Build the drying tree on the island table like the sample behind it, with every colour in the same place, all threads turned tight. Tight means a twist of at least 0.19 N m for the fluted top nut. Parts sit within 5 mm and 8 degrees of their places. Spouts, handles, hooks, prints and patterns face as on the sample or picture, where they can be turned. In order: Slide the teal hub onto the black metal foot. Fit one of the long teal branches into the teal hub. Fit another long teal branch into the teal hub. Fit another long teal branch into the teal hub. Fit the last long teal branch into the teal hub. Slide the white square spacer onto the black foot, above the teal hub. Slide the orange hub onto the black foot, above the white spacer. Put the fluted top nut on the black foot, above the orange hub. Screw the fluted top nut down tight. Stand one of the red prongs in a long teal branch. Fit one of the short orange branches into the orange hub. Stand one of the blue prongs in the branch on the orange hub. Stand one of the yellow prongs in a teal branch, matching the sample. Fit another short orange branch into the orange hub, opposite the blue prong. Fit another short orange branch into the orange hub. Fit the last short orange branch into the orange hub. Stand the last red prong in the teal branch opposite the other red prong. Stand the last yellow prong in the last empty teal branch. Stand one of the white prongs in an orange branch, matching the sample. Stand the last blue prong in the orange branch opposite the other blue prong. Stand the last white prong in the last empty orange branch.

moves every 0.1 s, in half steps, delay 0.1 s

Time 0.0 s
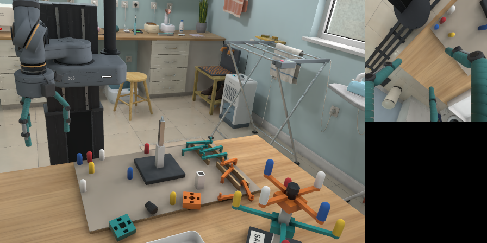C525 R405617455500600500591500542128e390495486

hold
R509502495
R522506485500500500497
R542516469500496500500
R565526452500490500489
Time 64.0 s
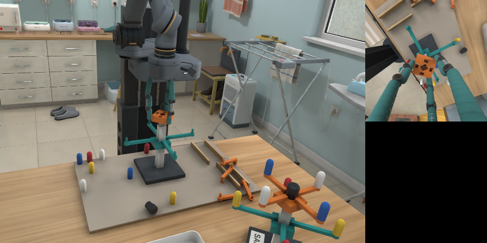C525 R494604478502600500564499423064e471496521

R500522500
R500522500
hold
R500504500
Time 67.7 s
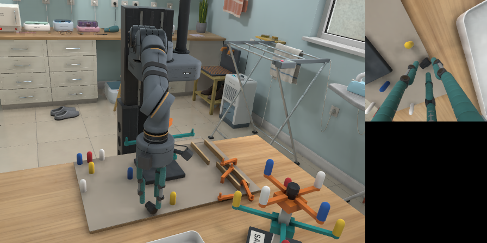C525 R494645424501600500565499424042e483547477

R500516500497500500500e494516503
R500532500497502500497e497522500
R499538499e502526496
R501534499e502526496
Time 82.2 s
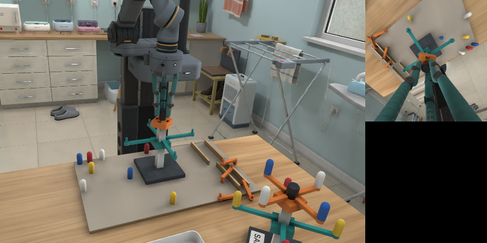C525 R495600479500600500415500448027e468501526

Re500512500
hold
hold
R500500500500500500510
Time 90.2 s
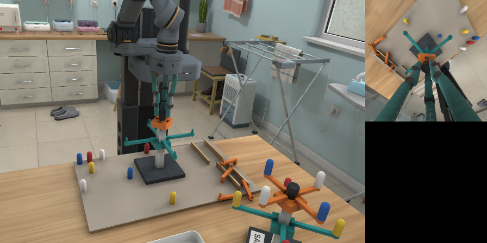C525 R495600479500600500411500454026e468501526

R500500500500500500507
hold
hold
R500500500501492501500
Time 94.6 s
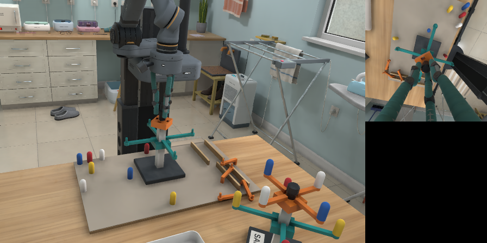C525 R495600479500600500401500516027e470497524

R500500500500602500500e496506504
R500500500500606500500
R500500500500608500500
R500500500500606500500
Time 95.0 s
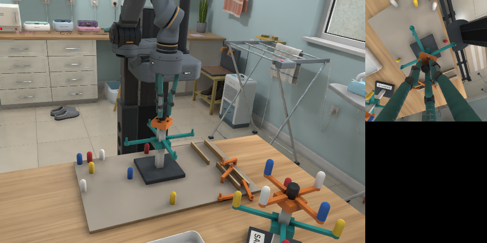C525 R495600479500600500449500586027e469498524

R499500499500606500500
R499500499500606500500
R499500499499608501500
R499500499499608501500e498506504
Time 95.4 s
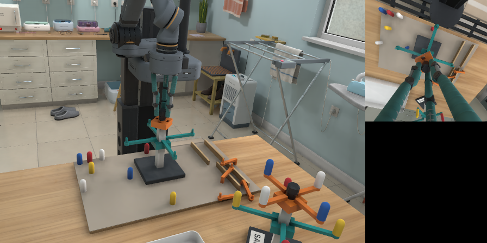C525 R495600480500600500527500596027e469498525

R499500499499606501500
R499500499499606501500
R499500499501608501500
R497500500501606501500
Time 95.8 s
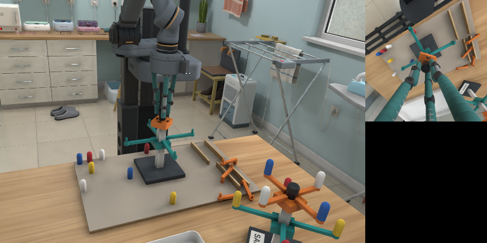C525 R495600479500600500583500555027e469499525

R497500500500606503500
R497500500501608501500e497506503
R499500501501608501500
R499500501501606501500
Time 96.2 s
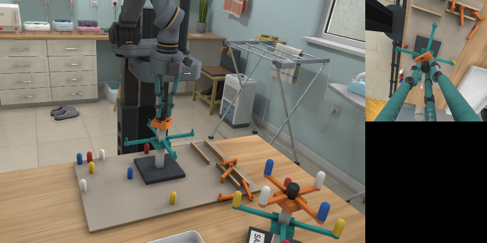C525 R495600479500600500595500468027e469500525

R499500501501608501500
R499500501501608501500
R499500501501606501500e497508503
R499500501501606501500
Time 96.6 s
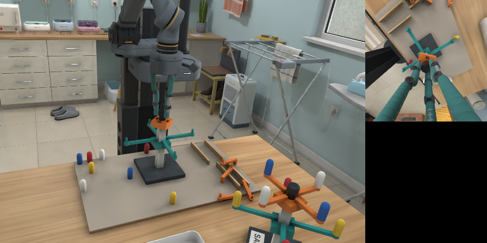C525 R495600479500600500541500409027e468500525

R499500501501608501500
R499500501501608501500
R500500500501606501500
R500500500501606501500
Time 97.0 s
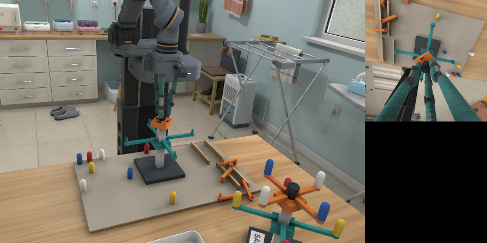C525 R495600479500600500462500408027e468501525

R500500500501606501500
R500500500501600501500
R500500500501562501500
R500500500501522501500
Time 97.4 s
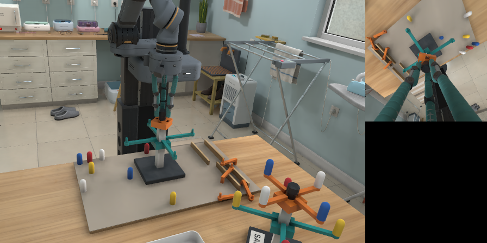C525 R495600479501600500413500451027e468501526

hold
hold
R500500500501500501510
R500500500501500501507
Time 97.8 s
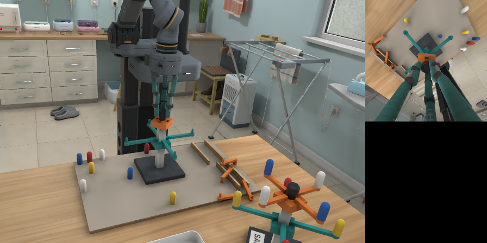C525 R495600479500600500412500453028e468501526

Re497510503
hold
R500500503500492500500
R501500501500454500500
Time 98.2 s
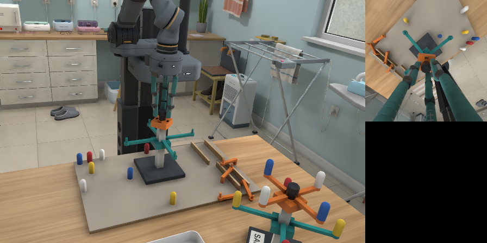C525 R495600479500600500413500451034e468502526

R500500500500414500500
R500500500501398499500
R500500500501394499500e497500500
R500500500500392500500
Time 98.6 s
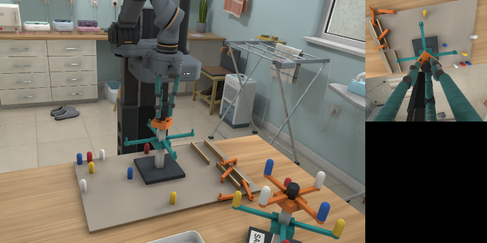C525 R495600480500600501458501409034e468501525

R499500501500392500500
R500500500500392500500
R501500499500394500500
R499500499501394499500
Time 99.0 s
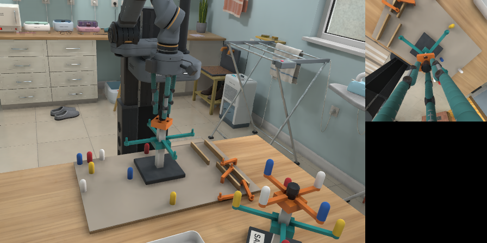C525 R495600480499600500537500407034e469500525

R500498500501392499500
R500500500500392500500e497502506
R500500500500392500500
R499500501500394500500
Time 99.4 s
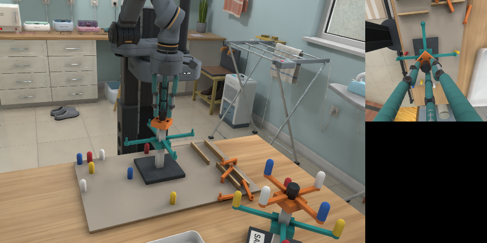C525 R495600480499600500596501473034e469500525

R500500500501394499500
R501500499501394499500
R499500499500394500500
R499500501500392500500
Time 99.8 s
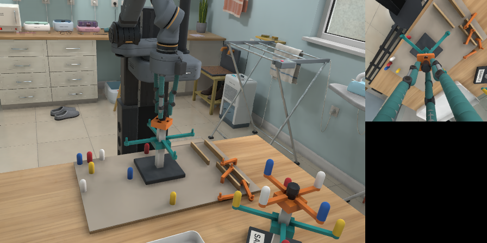C525 R495600479500600500586500551034e469499525

R500500500500392500500
R501500499500392500500
R500500500500394500500e499504501
R500500500500394500500
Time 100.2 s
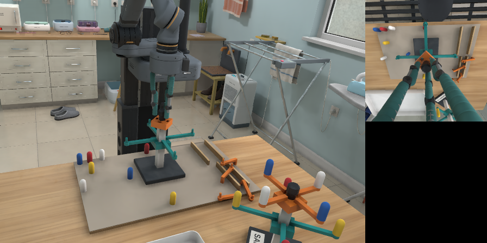C525 R495600479500600499522501598034e469498525

R499500501500394500500
R501500499500394500500
R501500499501394501500
R500500500501392501500
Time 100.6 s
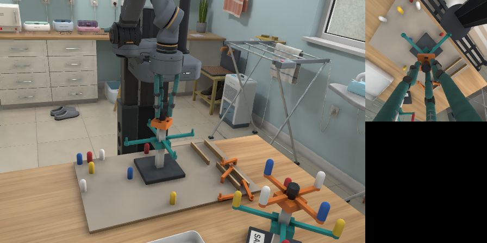C525 R495600479500600499453501588034e469498525

R500500500500392500500
R500500500501394499500
R500500500501402499500
R500500500500438500500
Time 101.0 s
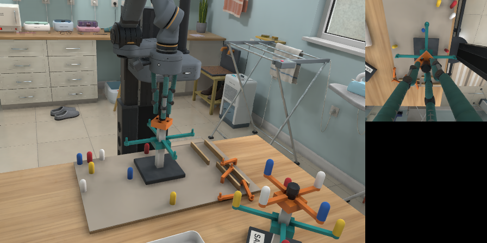C525 R495600479500600500404500527034e470497524

hold
R500500500500496500500
R500500500500500500489
Re496508504
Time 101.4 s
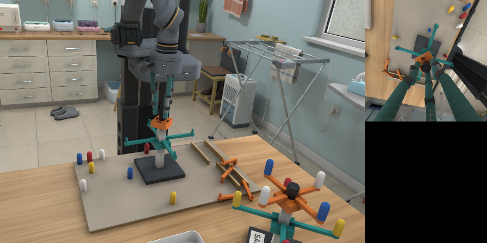C525 R495600479500600500400500508034e470497524

hold
hold
hold
hold
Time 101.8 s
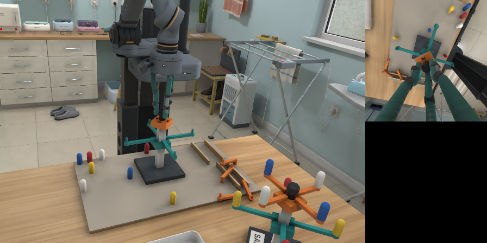C525 R495600479500600500400500509027e469498524

R499500501500508500500
R499500501500546500500
R499500501500586500500
R499500501500602500500
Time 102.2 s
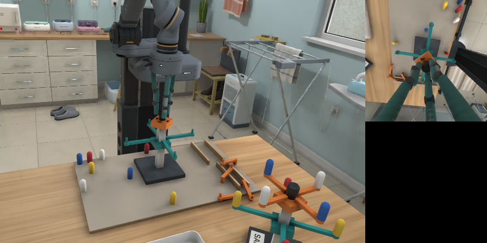C525 R495600479500600500409500541027e469498524

R499500501500606500500
R499500501500606500500
R500500500500608500500
R500500500500608500500
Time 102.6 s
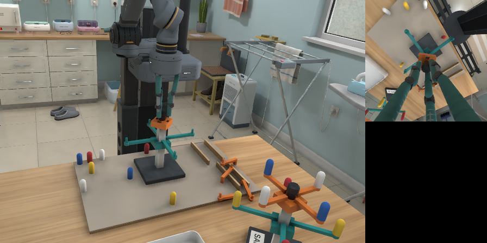C525 R495600479501600500467500595027e469498524

R500500500501606501500e499506501
R500500500501608501500
R500500500500608500500
R500500500501608501500
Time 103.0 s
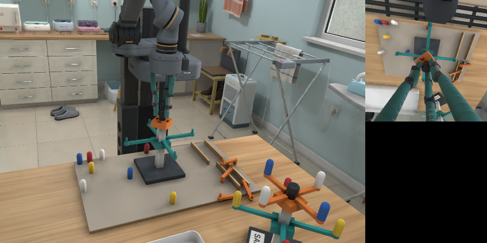C525 R494600479501600500537500593027e469498525

R500500500501606501500
R500500500500606500500
R500500500500606500500e497508503
R500500500500608500500
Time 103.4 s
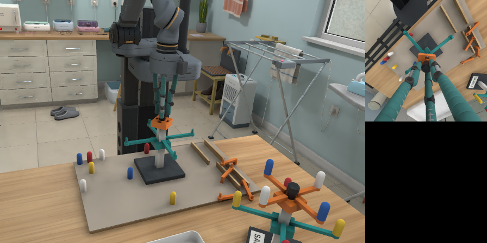C525 R495600480500600500596500528027e469499525

R500500500500608500500
R500500500500608500500
R499500499500608500500
R499500499501606501500
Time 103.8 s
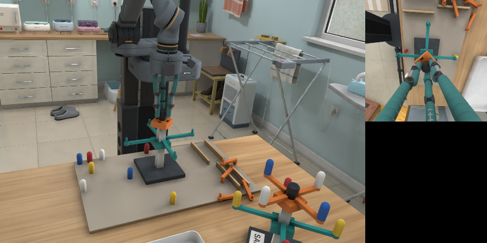C525 R495600480500600500586500449027e469499525

R499500499501608501500e499508499
R499500499499608501500
R500500500500606503500
R499500499500606503500
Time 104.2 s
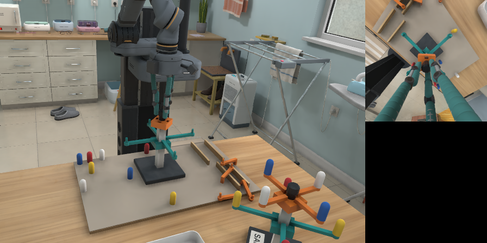C525 R495600479501600500522500402027e468500525

R499500499500606503500
R499500499500606503500
R499500501501608501500
R499500501501608501500
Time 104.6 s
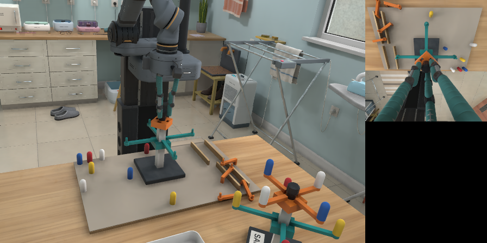C525 R495600479501600500453500412027e468501525

R499500501501600501500
R499500501501562501500
R499500501501522501500
hold
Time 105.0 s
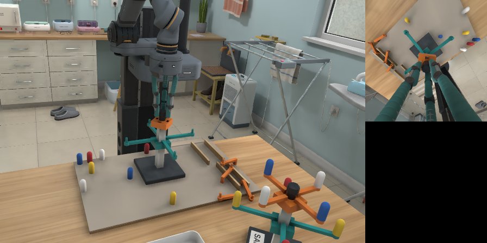C525 R495600479500600500412500452027e468501526

hold
R499500501501500501510
R499500501501500501507
R500500500
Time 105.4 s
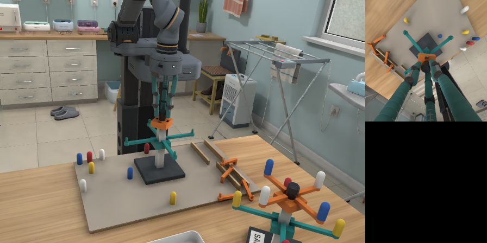C525 R494600480500600500412500453034e468501525

Re496510504
R501500499500476500500
R500500500501432499500e497502500
R500500500501400499500
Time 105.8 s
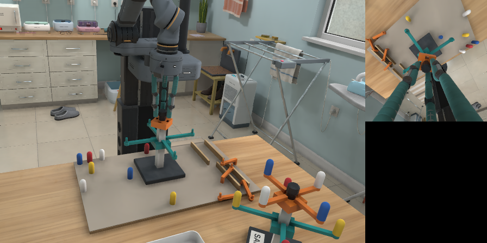C525 R495600479500600500420500441034e469501525

R500500500500390500500
R501500501500390500500
R500500500500392500500
R500500500501392499500e497500503
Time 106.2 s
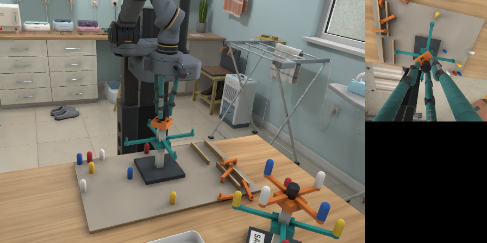C525 R495600479500600500489500401034e469501525

R499500501501390499500
R499500501500390500500
R500500500500390500500
R501500499501390499500
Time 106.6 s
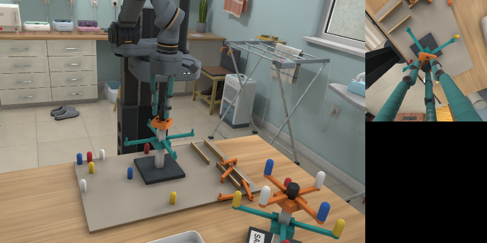C525 R494600480499600500566500424034e469500525

R501500499501390499500
R499500499500392500500
R499500501500392500500
R499500501500390500500e499504501
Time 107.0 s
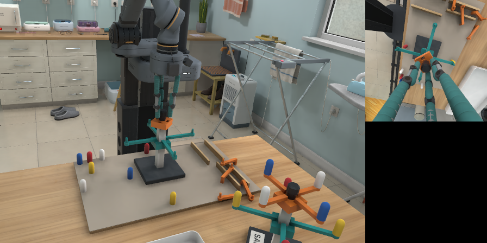C525 R494600480500600500600500508034e469499525

R501500499500392500500
R500500500501392499500
R500500500501390499500
R499500499500390500500
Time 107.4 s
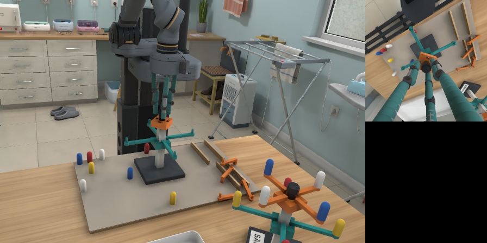C525 R495600480500600500569500572034e469499525

R500500500500390500500
R500500500500392500500
R500500500500392500500
R500500500500390500500
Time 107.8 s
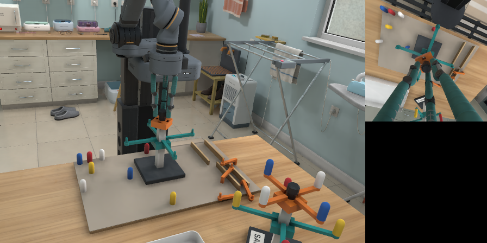C525 R494600479500600499483501599034e469498524

R500500500500392500500e499502501
R501500499500416500500
R500500500500460500500
R500500500500490500500
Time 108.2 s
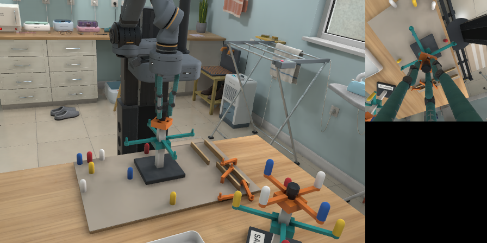C525 R495600479500600500431501573034e469498524

hold
R500500500500500500489
hold
hold
